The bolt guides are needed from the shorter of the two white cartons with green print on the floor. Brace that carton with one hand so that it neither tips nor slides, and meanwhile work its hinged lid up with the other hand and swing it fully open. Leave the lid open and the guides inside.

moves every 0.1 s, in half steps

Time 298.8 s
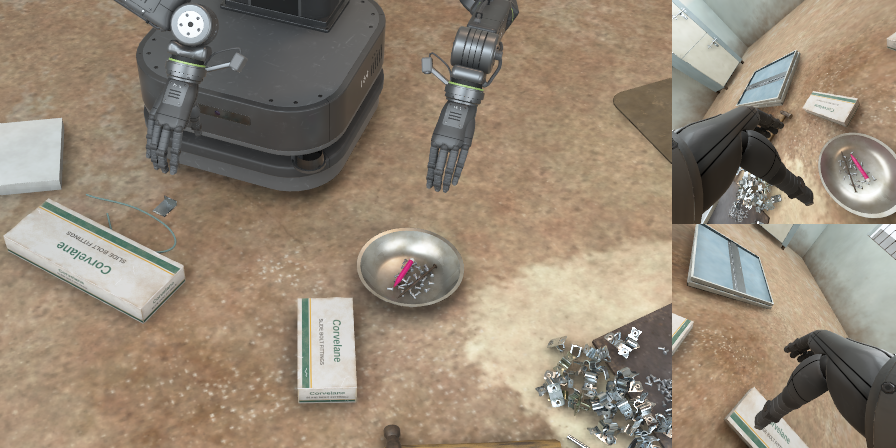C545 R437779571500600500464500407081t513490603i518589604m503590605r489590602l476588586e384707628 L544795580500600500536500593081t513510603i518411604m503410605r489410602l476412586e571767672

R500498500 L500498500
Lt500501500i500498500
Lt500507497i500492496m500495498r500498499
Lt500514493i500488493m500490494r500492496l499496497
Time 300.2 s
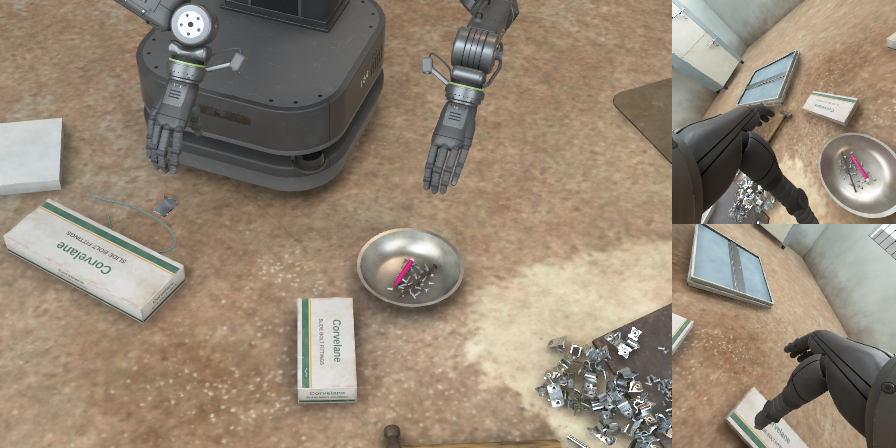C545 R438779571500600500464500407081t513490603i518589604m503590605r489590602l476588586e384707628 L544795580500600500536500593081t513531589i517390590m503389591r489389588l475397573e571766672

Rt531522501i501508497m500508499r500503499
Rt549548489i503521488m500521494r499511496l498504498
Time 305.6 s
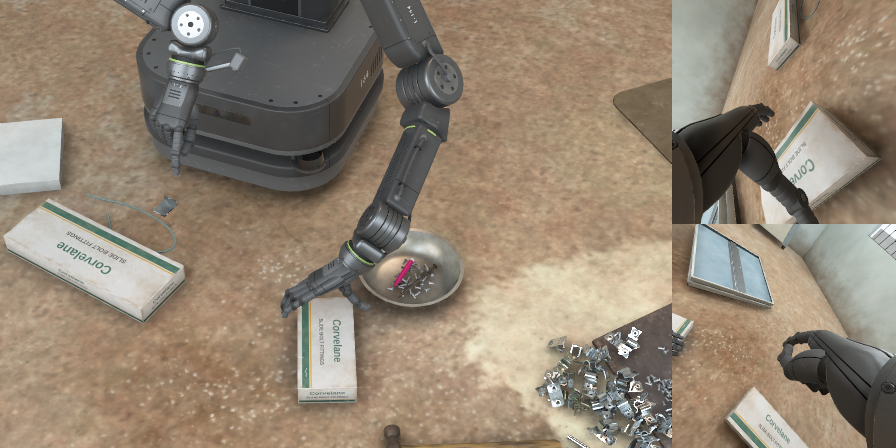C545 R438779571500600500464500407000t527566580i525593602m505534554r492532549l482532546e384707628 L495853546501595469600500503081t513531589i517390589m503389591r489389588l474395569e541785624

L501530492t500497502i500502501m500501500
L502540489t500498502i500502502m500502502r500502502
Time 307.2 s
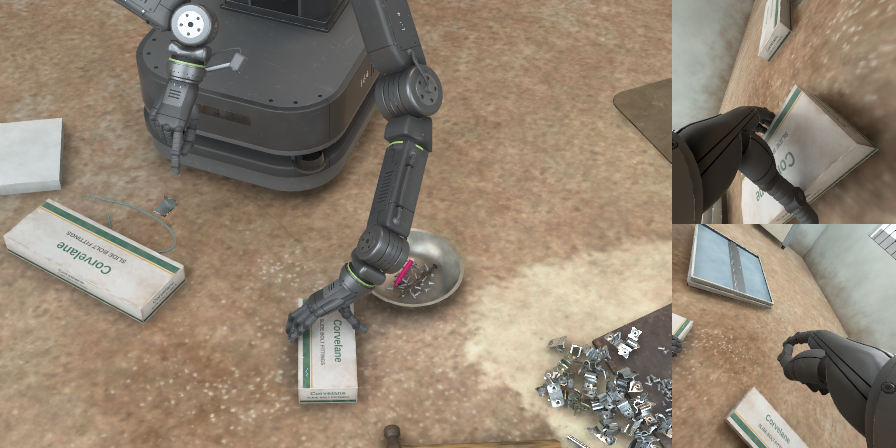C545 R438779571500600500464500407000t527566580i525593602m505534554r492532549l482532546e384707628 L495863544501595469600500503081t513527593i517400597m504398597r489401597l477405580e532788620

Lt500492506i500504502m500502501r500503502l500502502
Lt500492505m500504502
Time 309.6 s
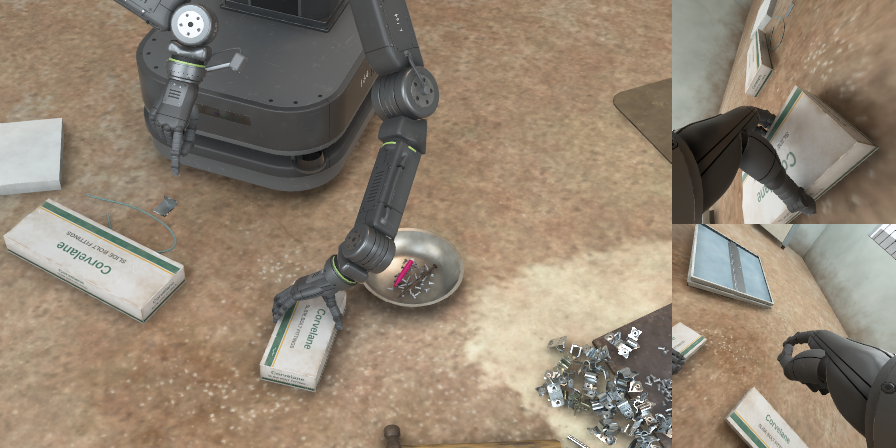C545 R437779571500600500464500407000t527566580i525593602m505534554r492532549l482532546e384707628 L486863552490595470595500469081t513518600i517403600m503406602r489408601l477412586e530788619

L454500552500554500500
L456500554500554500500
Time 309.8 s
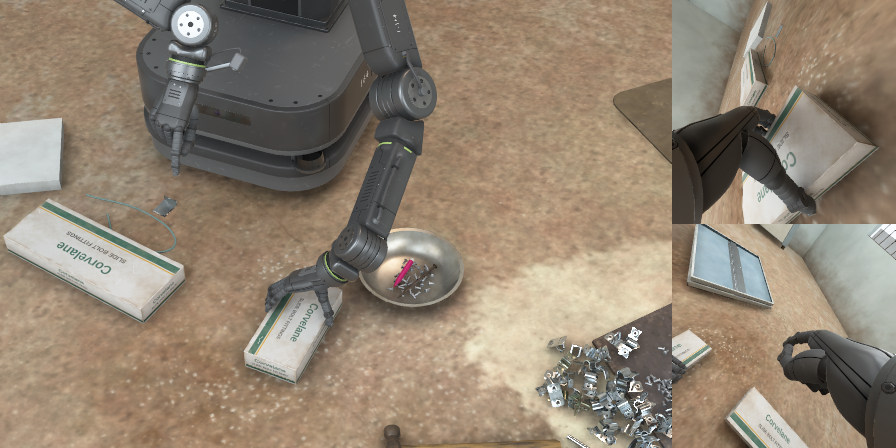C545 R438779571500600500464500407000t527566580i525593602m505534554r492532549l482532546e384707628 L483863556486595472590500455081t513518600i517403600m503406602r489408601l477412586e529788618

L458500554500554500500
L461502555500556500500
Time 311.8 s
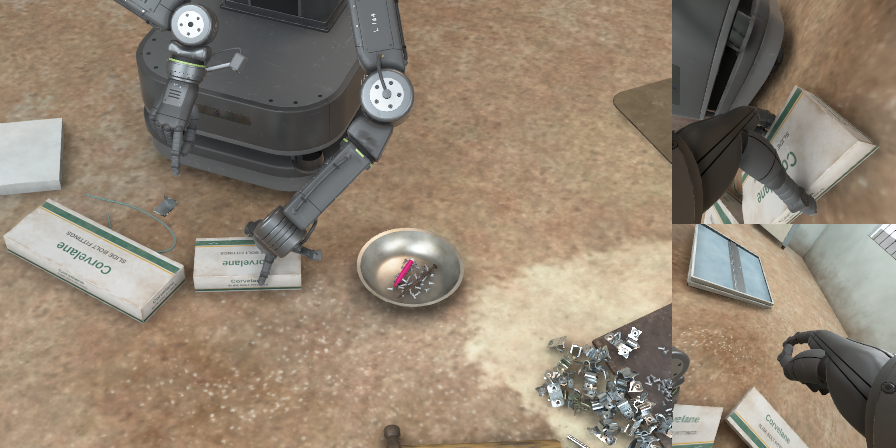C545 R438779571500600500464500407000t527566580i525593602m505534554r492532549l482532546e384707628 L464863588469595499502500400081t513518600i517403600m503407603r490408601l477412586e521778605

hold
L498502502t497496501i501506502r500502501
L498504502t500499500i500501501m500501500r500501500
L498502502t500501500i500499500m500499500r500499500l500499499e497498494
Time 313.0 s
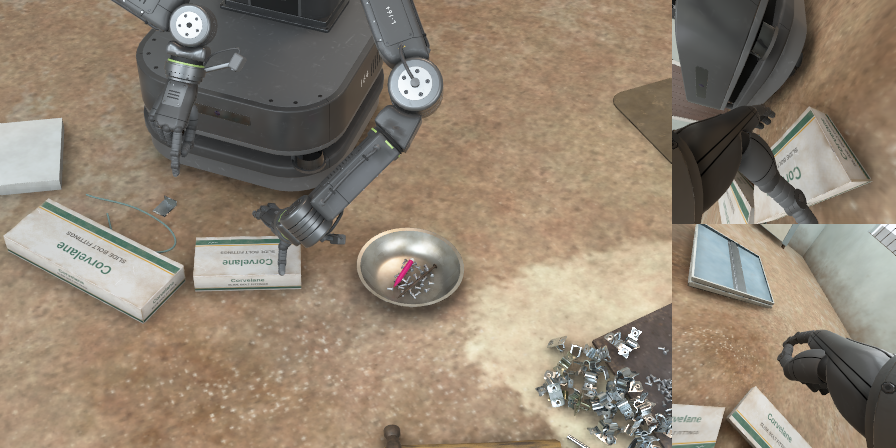C545 R437780572502600501463502407000t527566580i525593602m505534554r492532549l482532546e383708628 L472854589467595500525509404081t512530590i518391591m503393594r489394591l476401577e535772605

R487546531505508469500 L563478499537404512500t501500500i500501500m500498499r500497498l499497497
R484560539507510460500 L561486500541402513500
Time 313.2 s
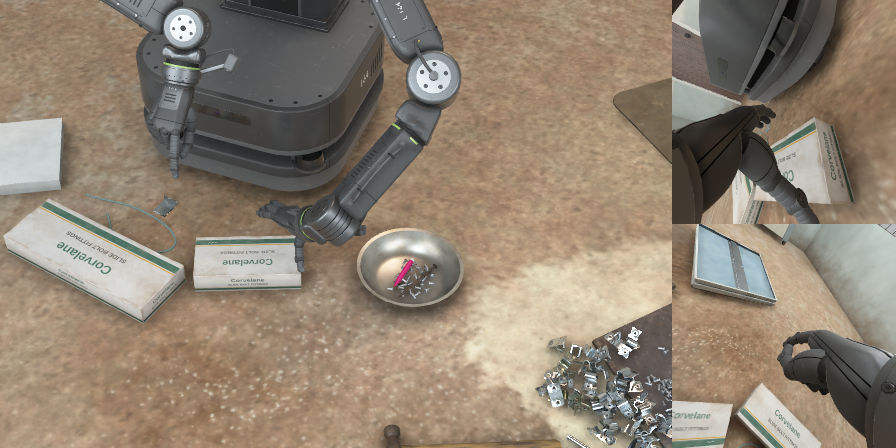C545 R437783574510600502462505408000t527566580i525593602m505534554r492532549l482532546e379710629 L476852589465594500548519414081t513530590i518392591m503392593r489391589l476399575e542771609

R483568543509512456500 L557490501543402517500t500498502i500501501m500501501r500501501l499498497
R481572546510512454500 L553496499544402519500i500501501
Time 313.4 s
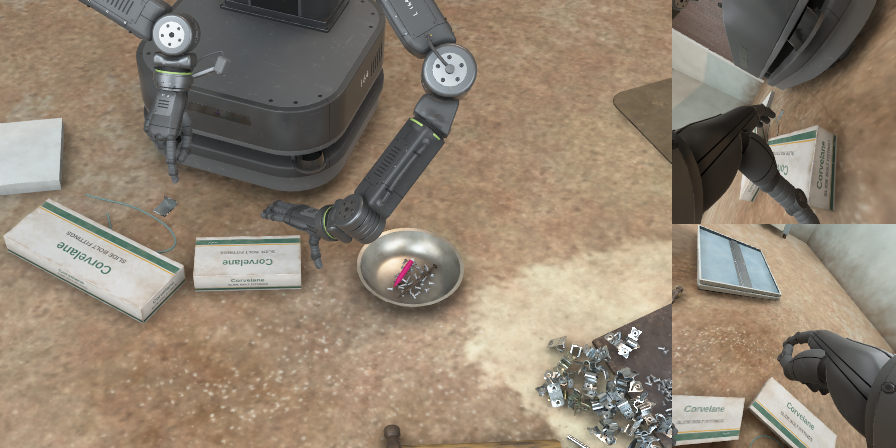C545 R436789577521598503460512409000t527566580i525593602m505534554r492532549l482532546e374715630 L481851589461592501568530433081t513530591i518392591m503391593r489391589l475398574e549771614

R480574548510512452500 L549502500546404523500i500501501m500502502r500502502l500500501e552520580
R480574548510512452500 L542506499548406522500t500498501m500501501r500502502e540534595
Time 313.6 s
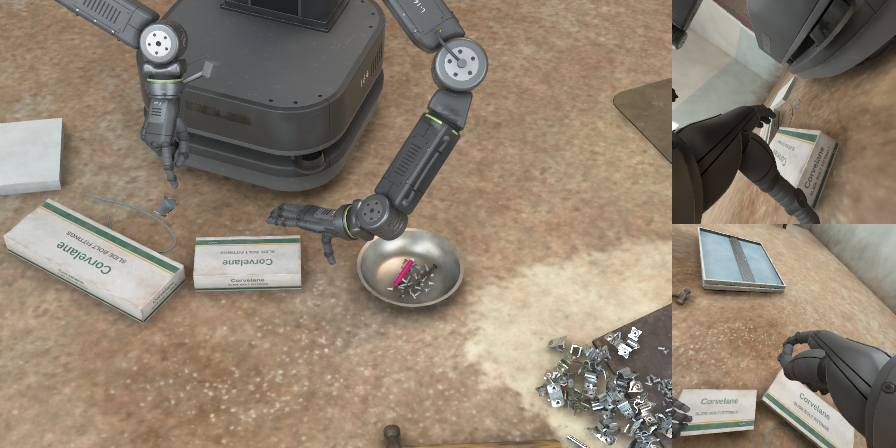C545 R435794581533594505459519411000t527566580i525593602m505534554r492532549l482532546e368720633 L484851589455590501580541457081t513529592i517393592m503393594r489392590l475398574e553772620

R480574548510514452500 L536508500550406522500t500495503i500503502m500502501r500504503l501502502e531546608
R480574548510514452500 L531510501552406520500t500496503i500504504m500504503e521550614
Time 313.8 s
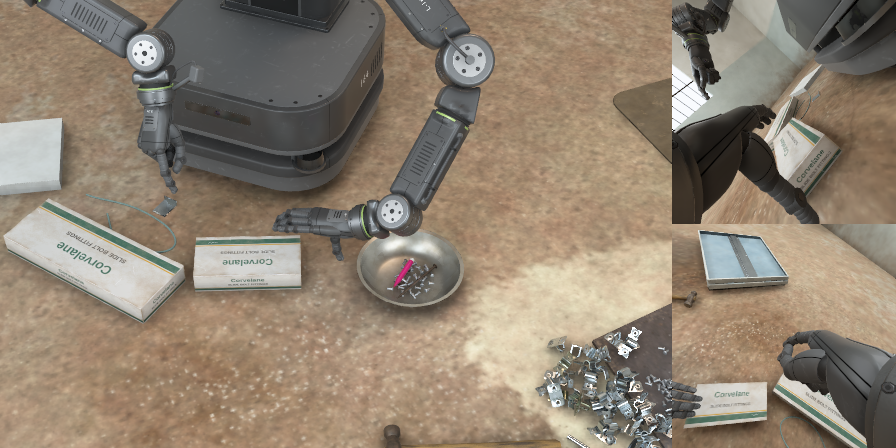C545 R434800584546589506459527413000t527566580i525593602m505534554r492532549l482532546e362726636 L487852589450586502585550484081t513527593i517394593m503393594r489394592l475399575e556775627

R478576548510514450500 L523512502554406517500t500499501i500501501m500502501r500505503l501503503e512550620
R476576549510512450500 L514514502557408515500i500501501m500502502r500502502l500501501e500548620
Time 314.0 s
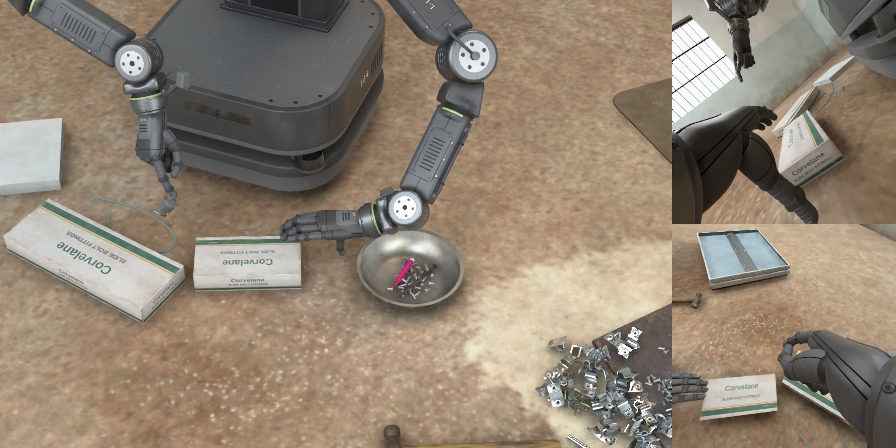C545 R433806588557582506460535415000t527566580i525593602m505534554r492532549l482532546e357733640 L488852589445584501583554513081t513525595i517396595m503396596r489396594l476401576e558779636

R476576549510512450500 L508516501559408514500t500498501i500504502m500503502r500502502l500501501e490548619
R476576549508512452500 L504518501563410514500t500497502i500502502m500501501e481546615
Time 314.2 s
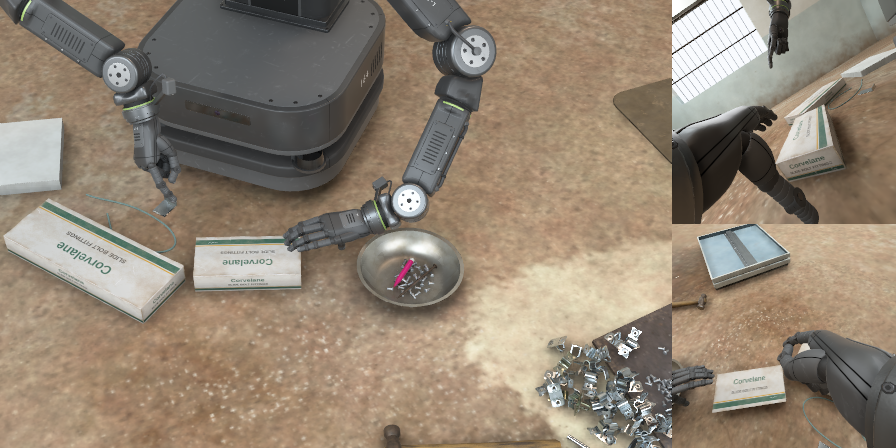C545 R431811592568573507462542418000t527566580i525593602m505534554r492532549l482532546e352739645 L489853589442582501575553541081t513525594i517397595m503397597r489397595l476401577e557782645

R476576549508514452500 L500522502563410512500i500503501m500501500l500501501e475540606
R476578549508514452500 L498528500565412511500t500501500i500502501m500501501e474532588
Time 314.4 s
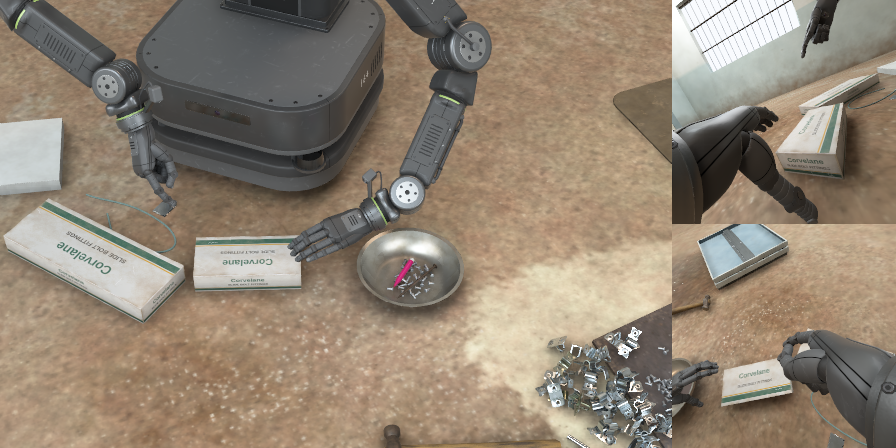C545 R430817595577563506466549420000t527566580i525593602m505534554r492532549l482532546e349746651 L489855589439580501560545566081t513523596i517398597m503397597r489398595l476402577e556785653

R476578549510514452500 L494534501565412511500t500501499m500501500e480520560
R476580549510514452500 L490538500565414511500t500497501i500503502m500502501e489510530
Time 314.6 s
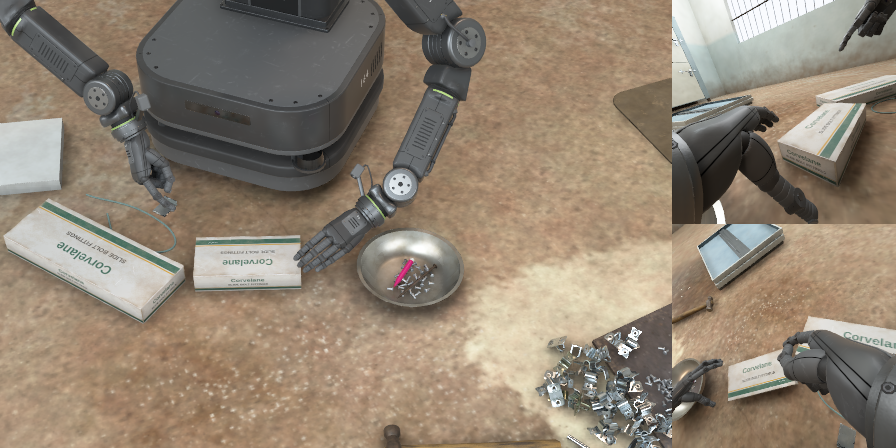C545 R428823599585553504470555422000t527566580i525593602m505534554r492532549l482532546e347751656 L489857589437578500541533585081t513524596i517400597m503398598r489398596l476402578e554787659

R475580547510512452500 L484538501561420510500t500499500i500499499m500501500
R481582542509512456500 L478534502552434507500t500496502i500501500m500502501
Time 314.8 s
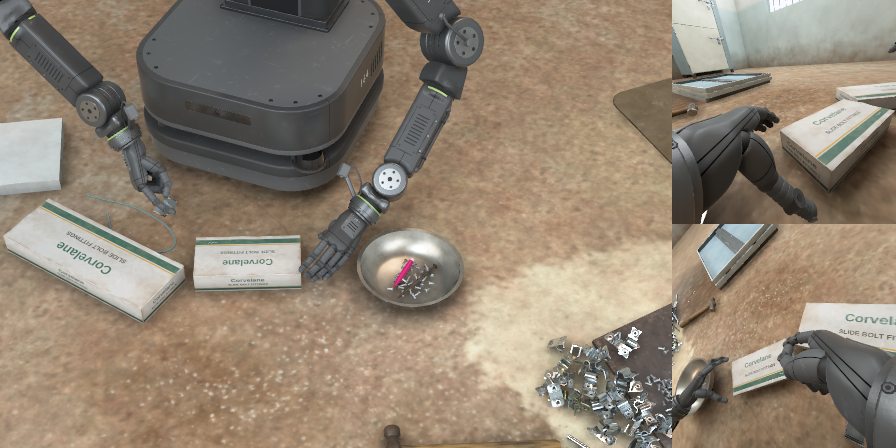C545 R427829603591541502475561425000t527566580i525593602m505534554r492532549l482532546e346756660 L488861589435576500520518596081t513521597i517401598m503399598r489398596l476402578e554788660

R485582533506510463500 L474528500539450505500t500501500i500499499m500500501
R499586520504508473500 L470520501525468504500i500499500
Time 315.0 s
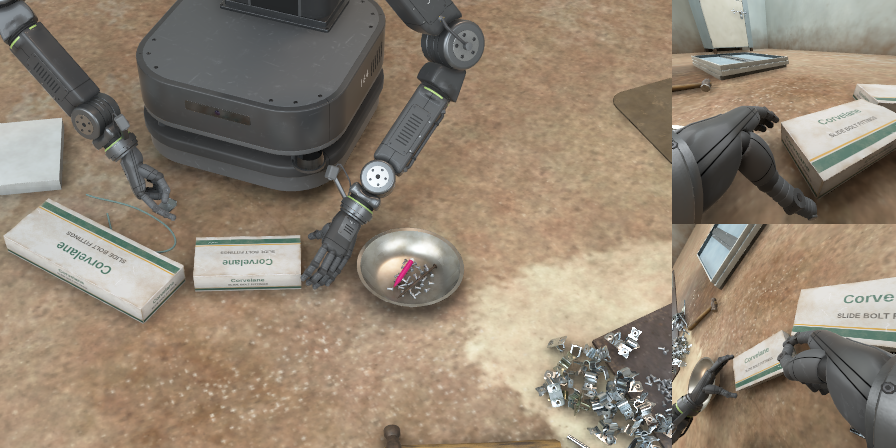C545 R426835606595530500480565427000t527566580i525593602m505534554r492532549l482532546e347759661 L486863589434575499504505600081t513520597i517401597m503400599r489398596l476402578e554787658

R510586509503506483500 L470512501m500499500e493504473
R518582501 L474506500
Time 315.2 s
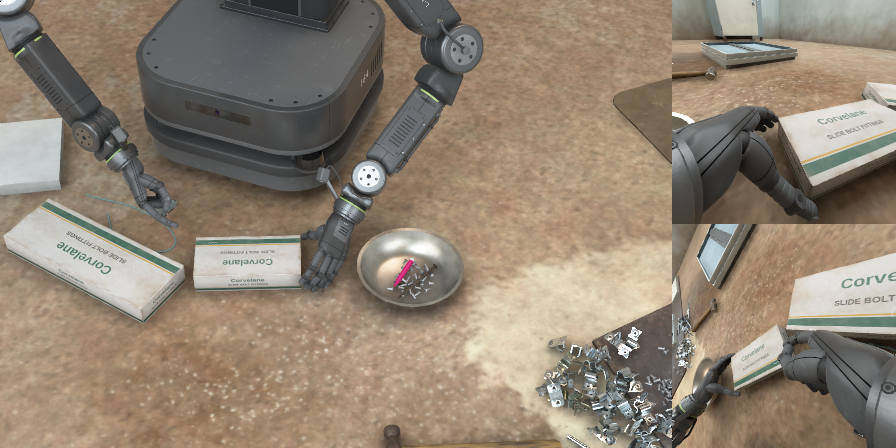C545 R426842607597524499483567428000t527566580i525593602m505534554r492532549l482532546e350763660 L483864589433574498497500600081t513522597i517399597m503399599r489398596l476402578e553788656

R522572496 L480500499t500498501i500501501m500504502r500504502l500502502
R517556495 L488500500t500496502i501500500m500501500l500503503
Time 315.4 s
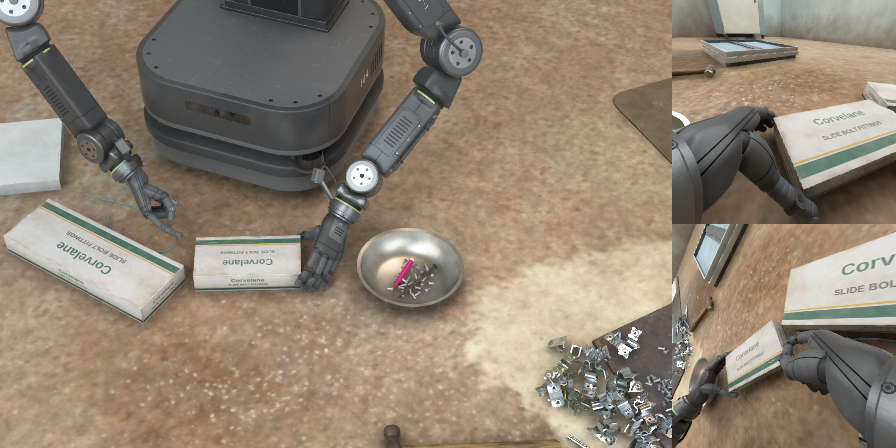C545 R428848606597523499483568428000t527566580i525593602m505534554r492532549l482532546e354767658 L481865589433574498497500600081t513522597i517399597m503400599r489399596l476402578e553788654

R513538496 Lt500495503i500502501m500502501
R508522499 Lt500492504i500504502m500502500r500504502l500504503
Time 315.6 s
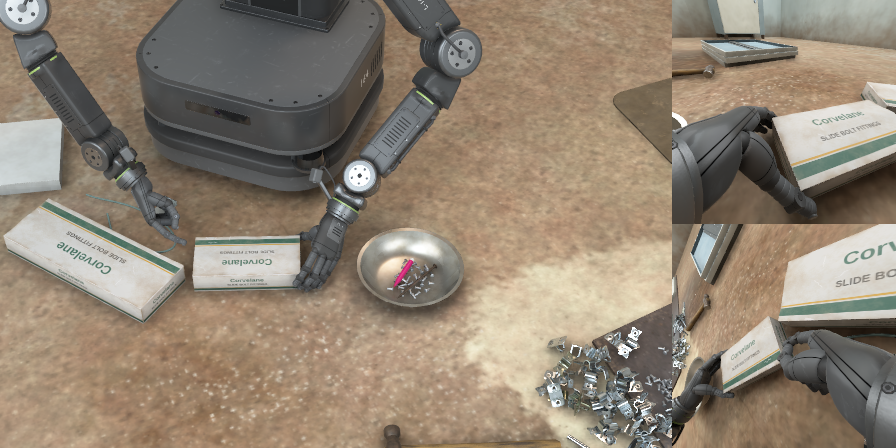C545 R429852606597523499483568428000t527566580i525593602m505534554r492532549l482532546e357770657 L481865589433574498497500600081t513519598i518400597m503401599r489402597l476405580e553788654

Lt500491504i500506503
Lm500502501r500503502
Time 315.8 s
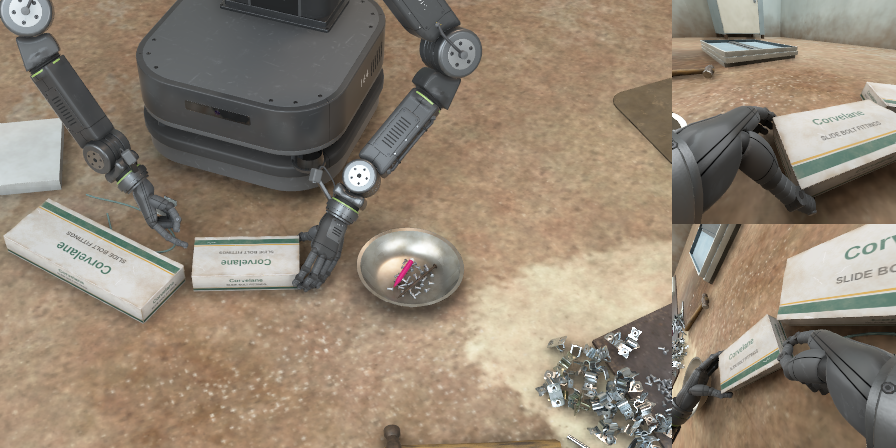C545 R429853606597523498483568428000t527566580i525593602m505534554r492532549l482532546e357771657 L481865589433574498497500600081t513517600i517401598m503403600r489404599l476407582e553788654

R500500500 Li500505502m500502501l500501501
Li500505502
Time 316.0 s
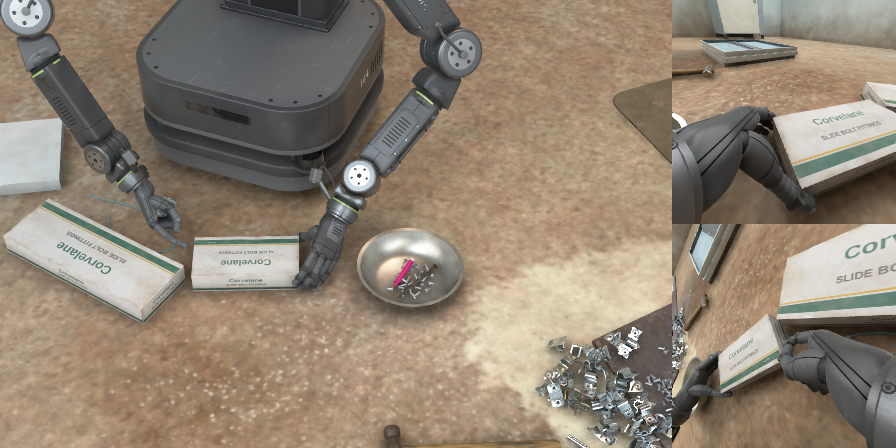C545 R429853606597523498483568428000t527566580i525593602m505534554r492532549l482532546e358771657 L481865589433574498497500600081t513516600i518402598m503403600r489405599l476407582e553788654

Lt500494502i500506503m500502501r500501501l500502501
Lt500493502r500502501
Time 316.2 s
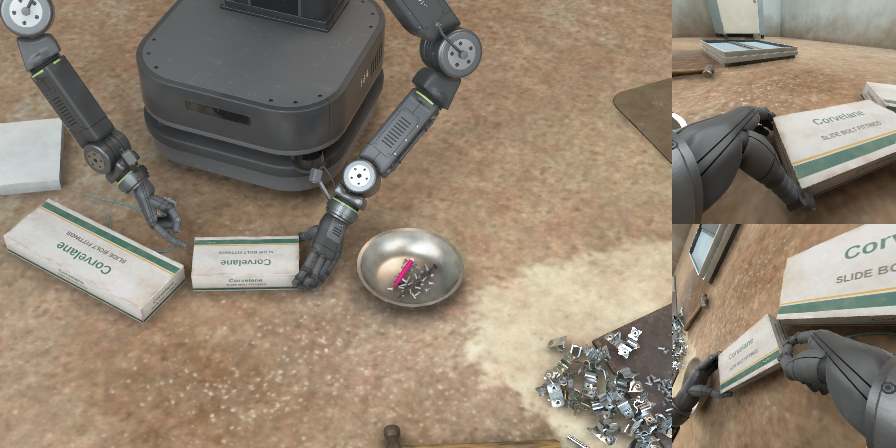C545 R429853606597523498483568428000t527566580i525593602m505534554r492532549l482532546e358771657 L481865589433574498497500600081t513516600i517402598m503404601r489406600l476408583e553788654

Li500506503m500502501l500501501
R502500498500498500500
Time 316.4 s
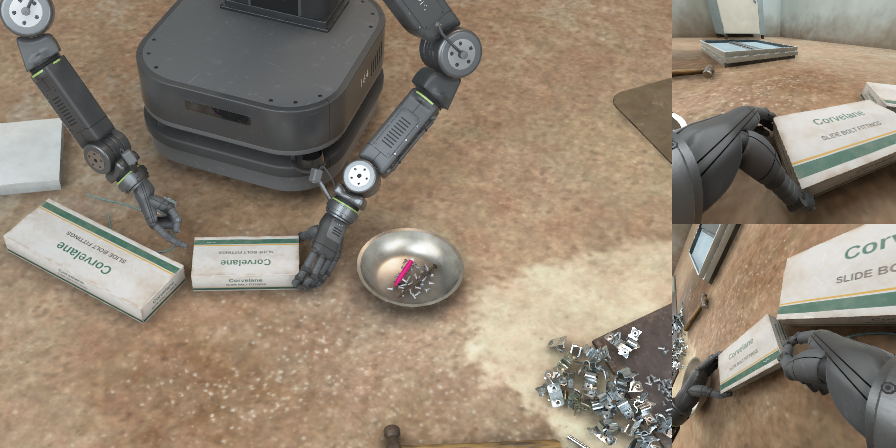C545 R429853606597523498483568428000t527566580i525593602m505534554r492532549l482532546e358771657 L481865589433574498497500600081t513515600i517402599m503405601r489407600l476409584e553788654

R507500495 Lt500495502i500505503r500501501l500501501
R511502494500496500500 Lt500498501i500504502
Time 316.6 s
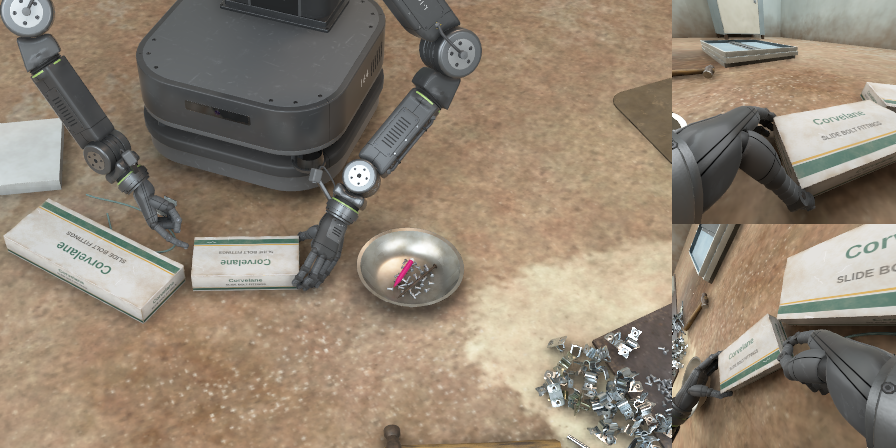C545 R429853606597523499483568429000t527566580i525593602m505534554r492532549l482532546e358771657 L481865589433574498497500600081t513515600i517402599m503405601r489407601l476409584e553788654

R515500495 Lt500499500m500501501
R516498497 Lt501500500i500504502m500500501
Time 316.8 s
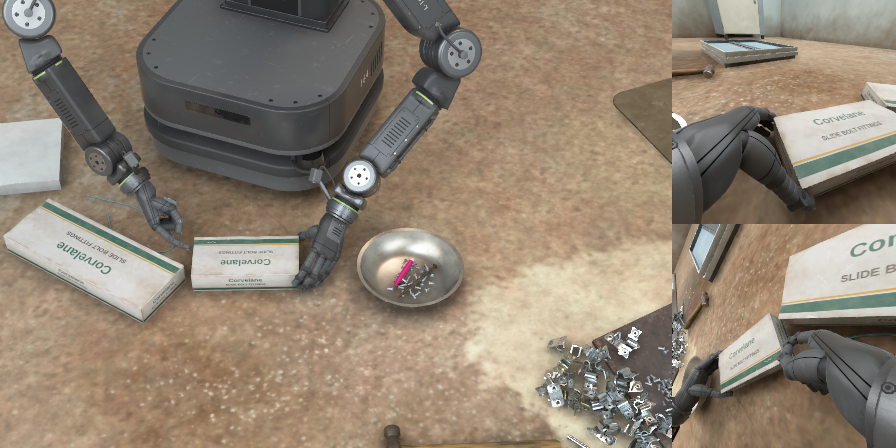C545 R431853605597523500484568428000t527566580i525593602m505534554r492532549l482532546e359771655 L481865589433574498497500600081t513516600i517402599m503405601r490408601l476410584e553788654

R512492498 Li500503501
R508486499 Lt500501500m500499500
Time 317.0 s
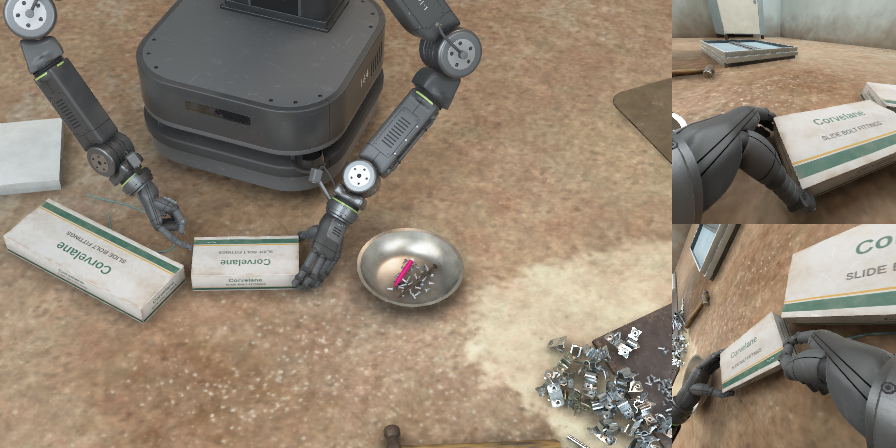C545 R432853605597523500484568428000t527566580i525593602m505534554r492532549l482532546e359771655 L481865589433574498497500600081t513516600i517402599m503405602r490408601l476410584e553788654

R506480499
R504474497 Li500502501
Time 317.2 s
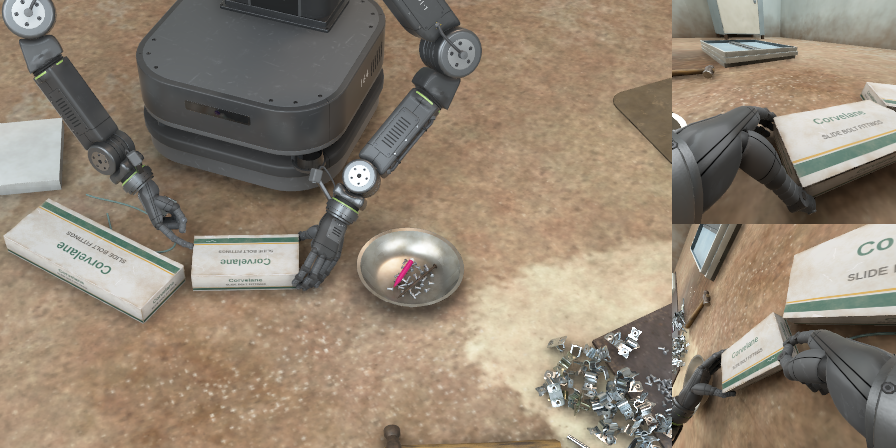C545 R432852605597523500484568428000t527566580i524593601m505534554r492532549l482532546e359770656 L481865589433574498497500600081t513517600i517402599m503404602r490408601l476410584e553788654

R503468495i500499501 L498498500t500500499
R499468494 Li500501501
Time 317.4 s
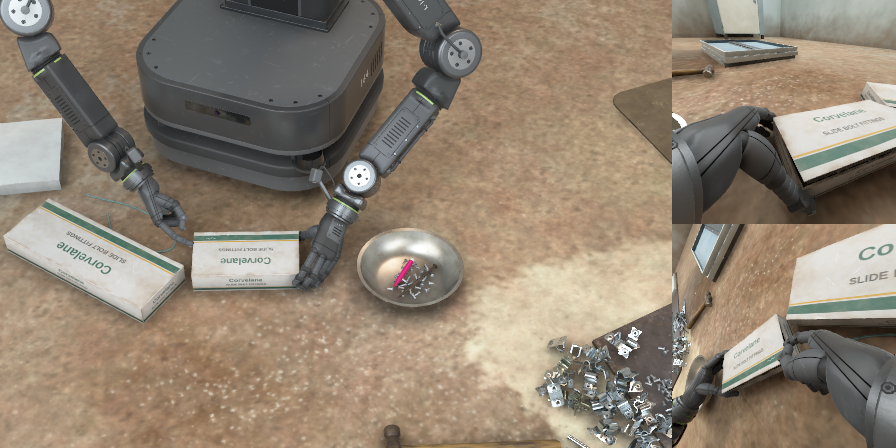C545 R432850605597524500483568428000t527566580i524593601m505534554r492532549l482532546e357769656 L481865589433574498497500600081t513517600i517402598m503404602r490408601l476410584e553788654

R497470492i500498501
R489478494
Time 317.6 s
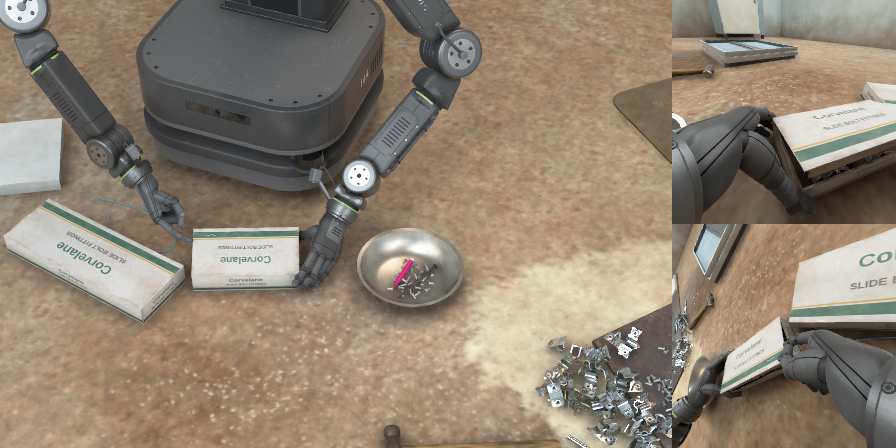C545 R432847604597523500484568428000t527566580i524593602m505534554r492532549l482532546e356768656 L481865589433574498497500600081t513517599i517401598m503404602r490408601l476410584e553788654

R483486495 Lt500499501i501503502
R482494499
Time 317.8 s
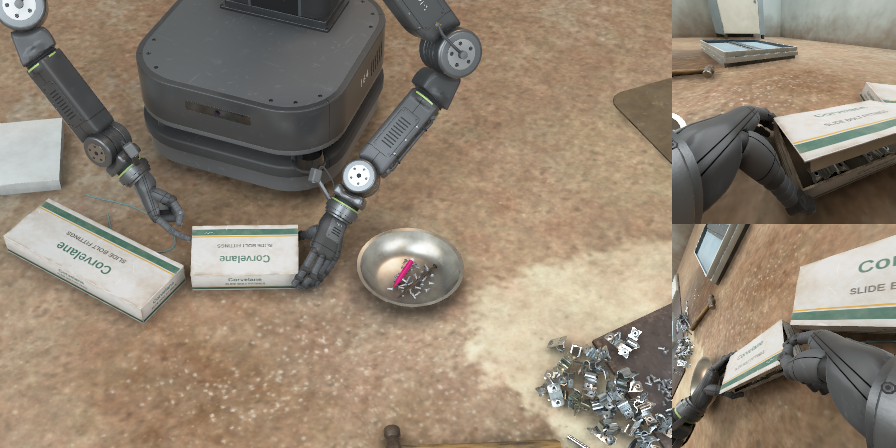C545 R431846604597523500484568428000t527566580i524592602m505534554r492532549l482532546e356766655 L480865589433574498497500600081t513517599i517401599m503404602r490408601l476410584e553788654

Lt500498501m500501500r500501500
Lt500499501
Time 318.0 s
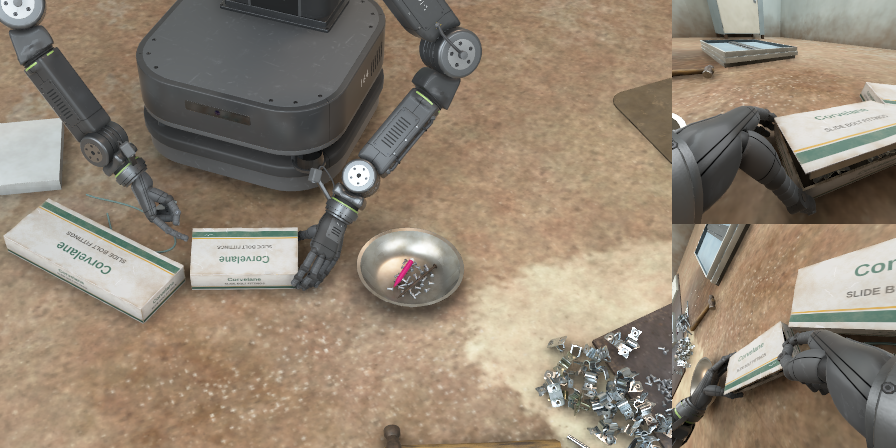C545 R430846603597523500484568428000t527566580i524592602m505534554r492532549l482532546e355765655 L480865589433574498497500600081t513517599i517402599m503404602r490408601l476410584e553788654

Ri500501500
hold
L500500500
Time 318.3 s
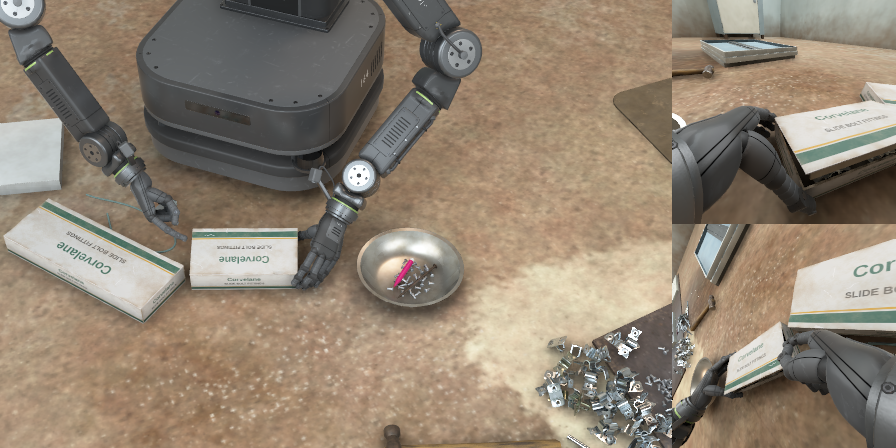C545 R429846604597523500484568428000t527566580i524593602m505534554r492532549l482532546e355765655 L481865589433574498497500600081t513518600i518402599m503405602r490409601l476410584e553788654

hold
R498502502 Lt500496501i500503501
R499510504 Lt500493502i500505502m500502500
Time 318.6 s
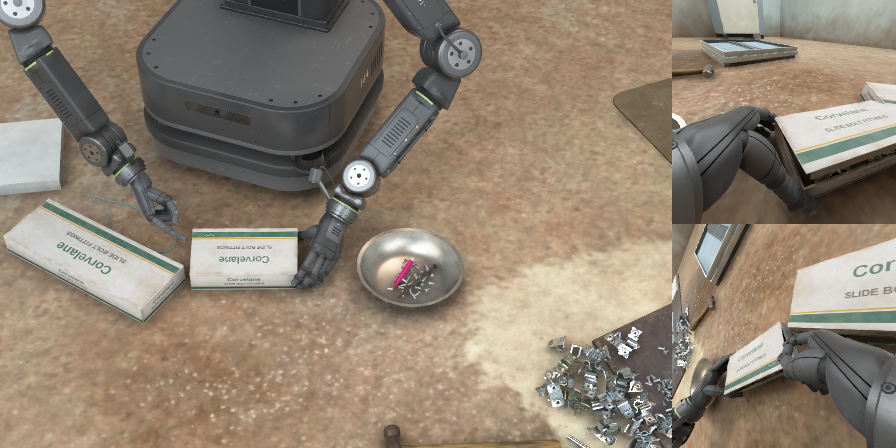C545 R429846604597523500484568428000t527566580i524593602m505534554r492532549l482532546e355765655 L481865589433574498497500600081t513517600i518402599m503405602r490409601l476410584e553788654

R500520510500502500500
R500528514 Lt499493502i500506503m500503501r500501501l500502501
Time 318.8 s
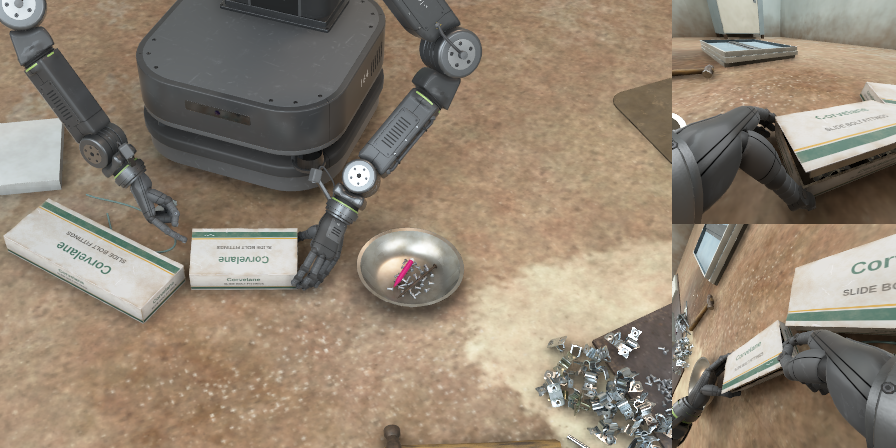C545 R429848604597523500484568428000t527566580i524593602m505534554r492532549l482532546e355766655 L481865589433574498497500600081t514515601i518403599m503405602r490409601l476410585e553788654

R509526515
R520520513498502500500 Lt498495501
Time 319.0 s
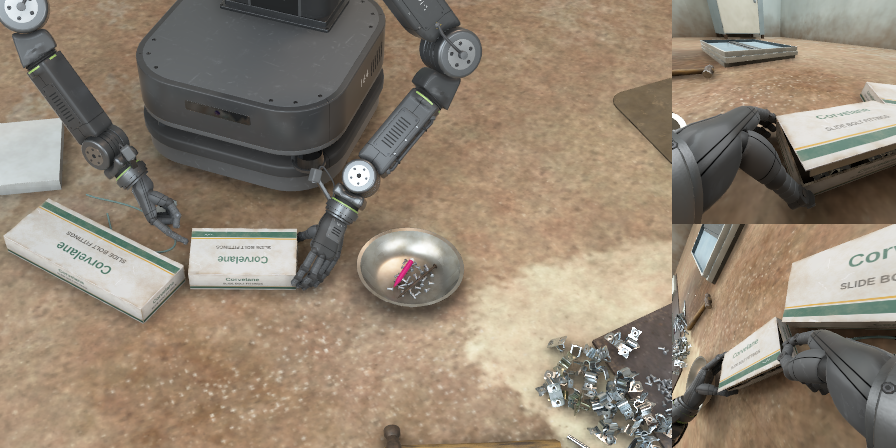C545 R430850606597523499483568428000t527566580i524593602m505534554r492532549l482532546e356768656 L481865589433574498497500600081t514513601i518403600m503407602r490410602l477412586e553788654

R528500507 Li500507503
R527476504
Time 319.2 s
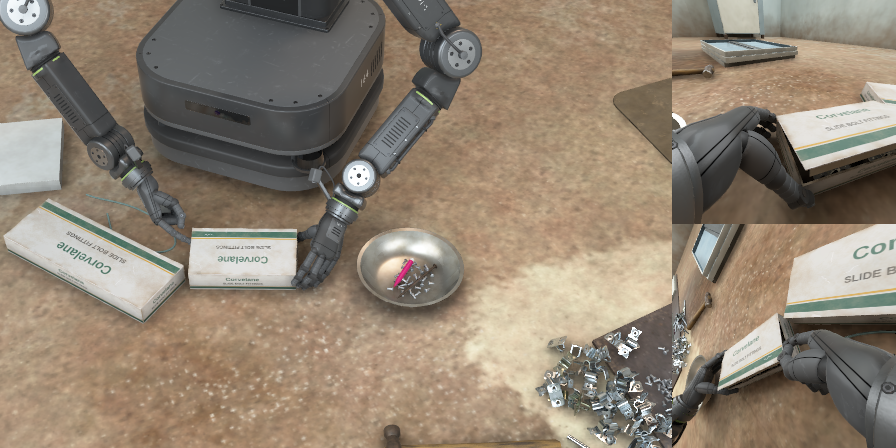C545 R432850606597523499483568428000t527566580i524593602m505534554r492532549l482532546e357770658 L481865589433574498497500600081t513513601i518402600m503407603r490410602l477412586e553788654

R519454493
R511438480
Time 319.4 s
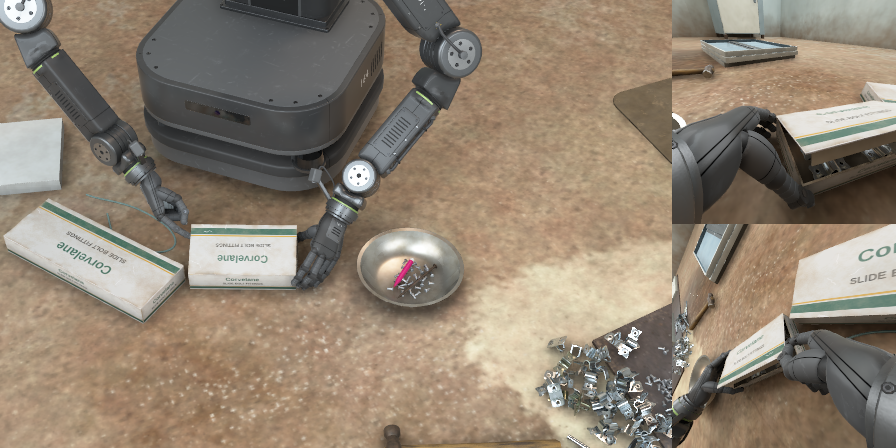C545 R434847606597523498483567428000t527566580i524593602m505534554r492532549l482532546e356771659 L481865589433574498497500600081t513513601i518402600m503407603r490410602l477412585e553788654

R506432464
R502436451496500501500
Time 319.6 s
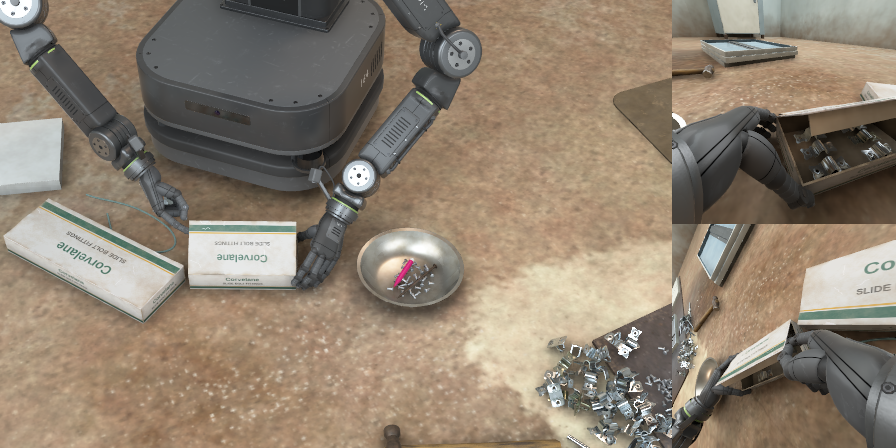C545 R434841603597524498483567428000t527566580i524593602m505534554r492532549l482532546e354768659 L481865589433574498497500600081t513513601i518402600m503407603r490410602l477412585e553788654

R502446439494500503500
R502460429492500503500
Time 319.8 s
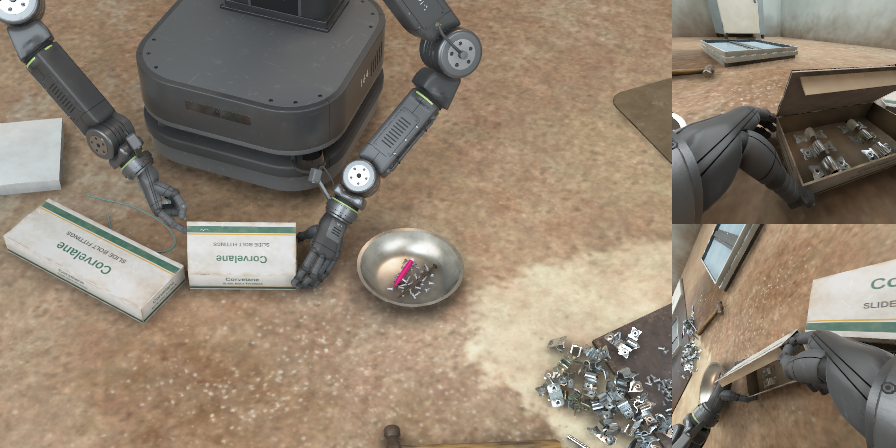C545 R434837598597524498482566427000t527566580i524593602m505534554r492532549l482532546e354765656 L481865589433574498497500600081t513513601i518402600m503407603r490410602l477412585e553788654

R503476422490500504500
R502490418489500506500
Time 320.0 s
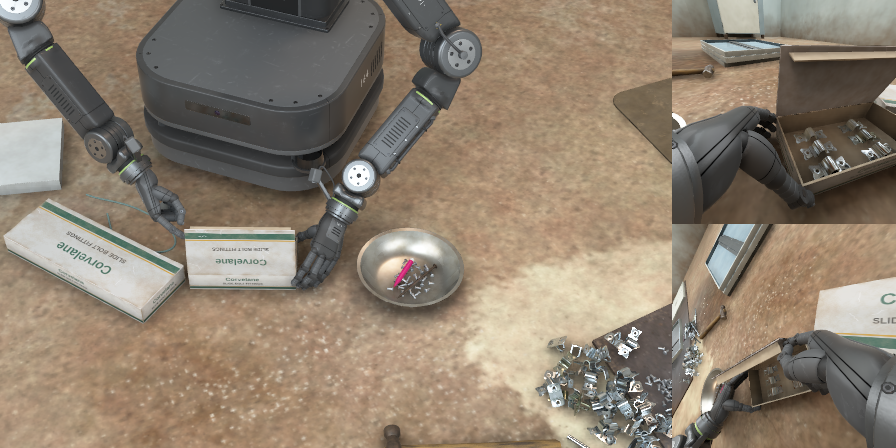C545 R434836592597525498482564425000t527566580i524593602m505534554r492532549l482532546e356762651 L481865589433574498497500600081t513513601i518402600m503407603r490410602l477412585e553788654

R502508416489500506500
R503524420489502506500
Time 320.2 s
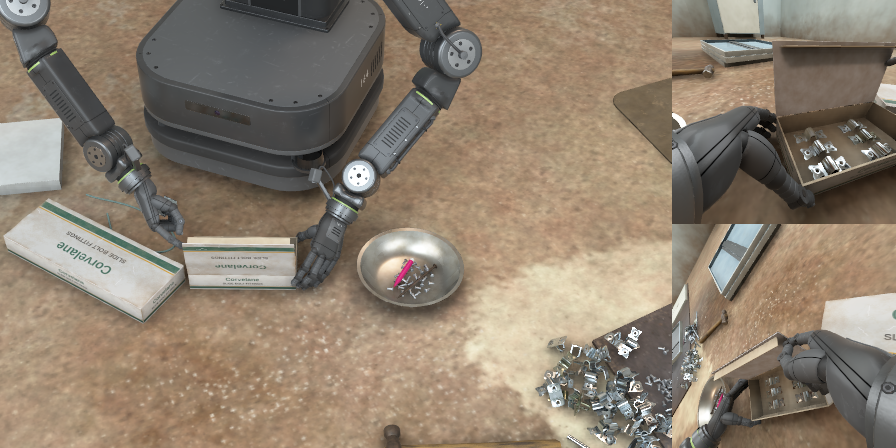C545 R434837585596526497481562424000t527566580i524593602m505534554r492532549l482532546e360760646 L481865589433574498497500600081t513513601i518402600m503407603r490410602l477412585e553788654

R502534429489502506500
R502538441491502506500
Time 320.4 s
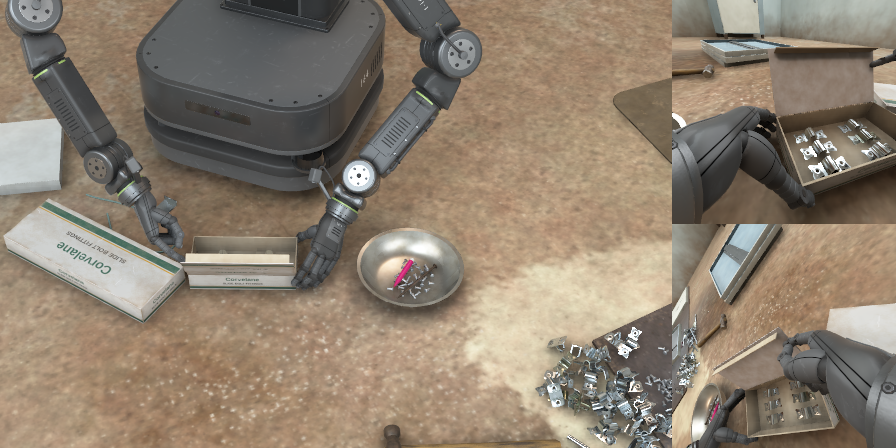C545 R434839580596528496480559422000t527566580i524593602m505534554r492532549l482532546e365761642 L481865589433574498497500600081t513513601i518402600m503407603r490410602l477412585e553788654

R501536455493500505500
R501530467495500505500
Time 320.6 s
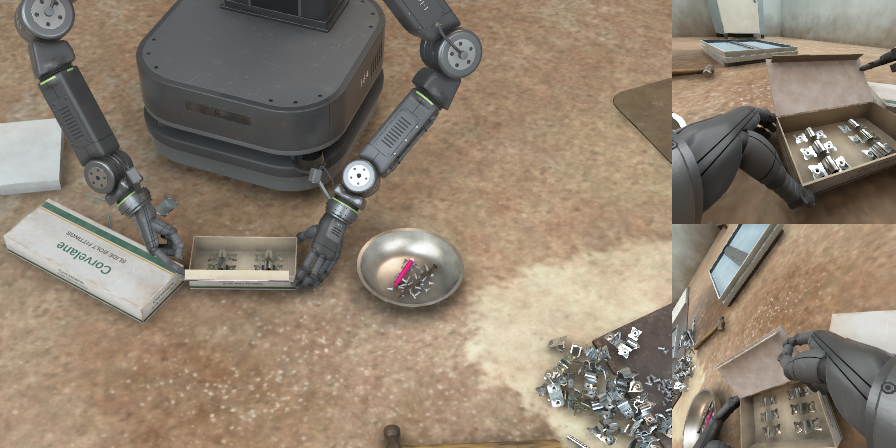C545 R435842577596528496479558421000t527566580i524593602m505534554r492532549l482532546e370762640 L481865589433574498497500600081t513513601i518402600m503407603r490410602l477412585e553788654

R501522480
hold
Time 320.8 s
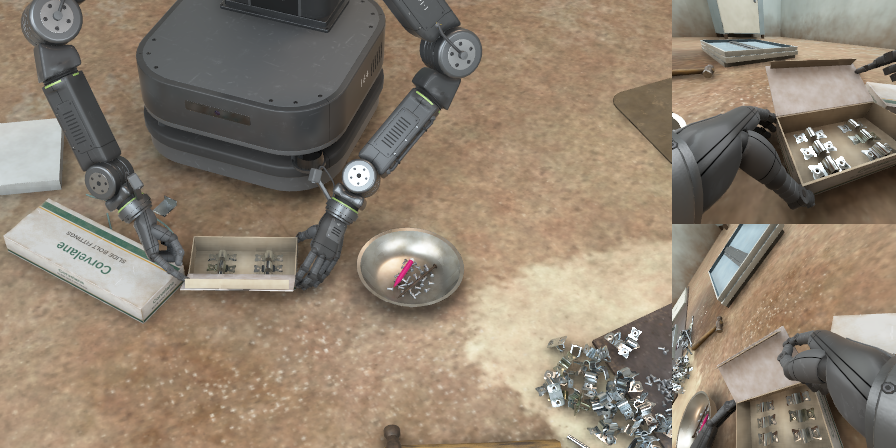C545 R435844575595529495479557420000t527566580i524593602m505534554r492532549l482532546e373763638 L481865589433574498497500600081t513513601i518403600m503407603r490410602l477412585e553788654

hold
Ri500501499
hold
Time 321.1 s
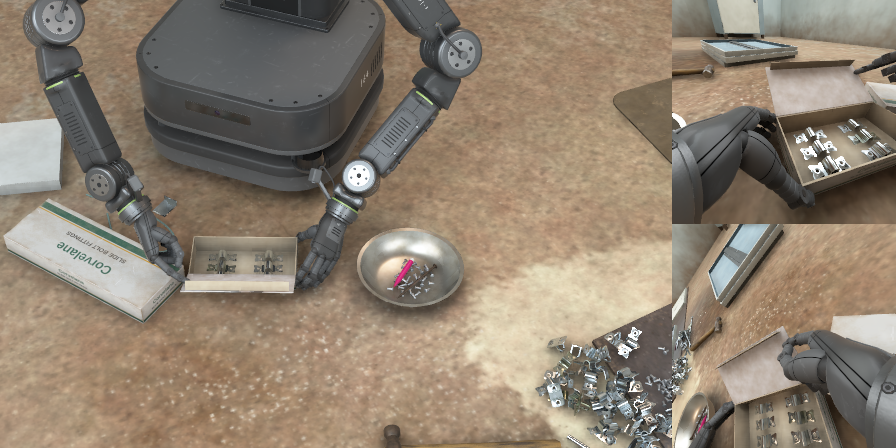C545 R435845574595530495478556420000t527566580i524592602m505534554r492532549l482532546e374764638 L481865589433574498497500600081t513513601i518402600m503407603r490410602l477412585e553788654

hold
Ri500501499
hold
hold
Ri499500500 L498500498
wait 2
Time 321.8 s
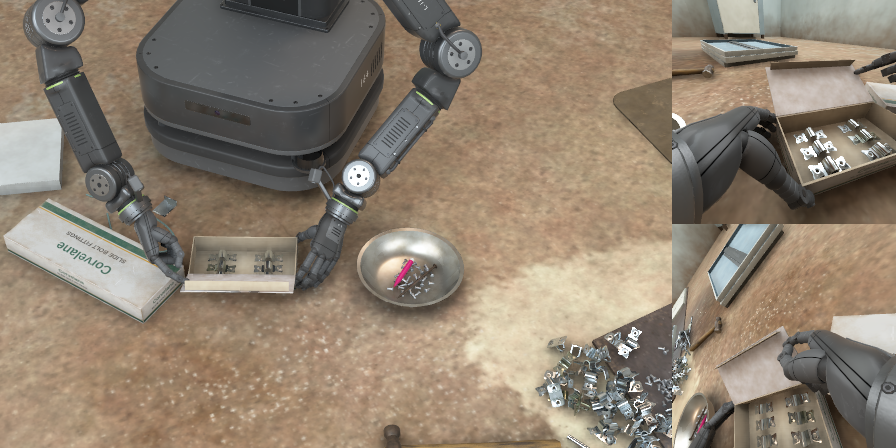C545 R435845574595530495478556420000t527566580i524591602m505534554r492532549l482532546e374764638 L480865589433574498497500600081t513513601i518403600m503407603r490410602l477412585e553788653

L500500500
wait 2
Lt498498501i500505502
Lt499499500i500502501
Ri500500501 Lt500500499i500499500m500499500r500499500
Lt500501499i500498499m500498499r500498499l500498499
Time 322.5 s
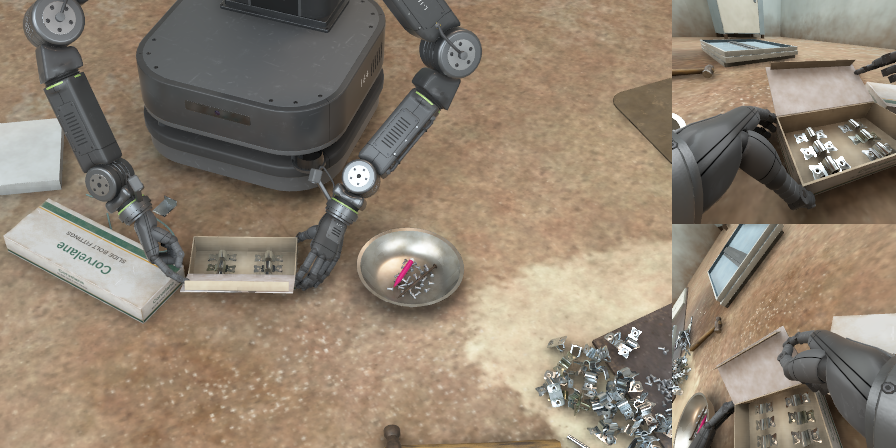C545 R435845574595530495478556420000t527566580i524591602m505534554r492532549l482532546e374764638 L481865589433574498497500600081t514514601i518401599m503407603r490410602l477412585e553788654

Ri500501500 Lt498502499m500497498r500497499l500497498
Ri500502499 Lt499503499i500498498m500497498r500497498l500497498
